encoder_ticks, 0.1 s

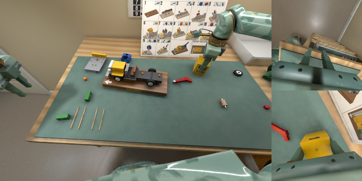R joints 107 61 -107 84 -114 96 -62, 533 -423 46, -1 0 -100, 82 -58 0, 71. L joints 109 66 -100 102 125 -105 -29, 489 375 83, 1 1 -100, 99 -13 0, 34. Torso joints 271. Base. Head -10 55. Camera 165 -12 435, 57 -10 -82, -17 -98 0
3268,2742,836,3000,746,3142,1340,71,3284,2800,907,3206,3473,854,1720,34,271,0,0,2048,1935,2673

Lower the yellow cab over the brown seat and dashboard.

3287,2742,837,3009,741,3167,1356,61,3284,2800,907,3206,3473,855,1720,34,271,0,0,2048,1935,2673
